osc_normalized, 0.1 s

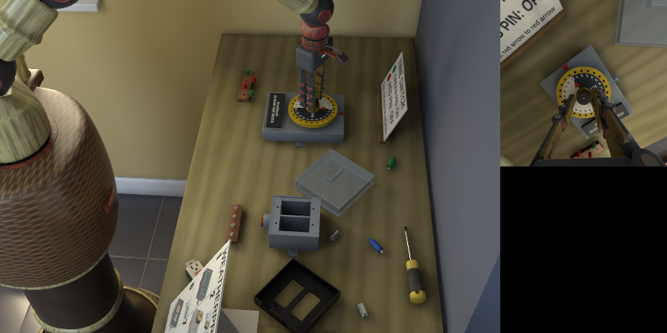R 635 420 953, 0 0 -100, -52 -86 0, 36. Base. Camera 699 -813 2055, -13 66 -74, 99 14 -5

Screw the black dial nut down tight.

[-0.002, -0.001, 0.001, -0.004, 0.001, 0.309, 0.46, 0.000, 0.000, 0.000]
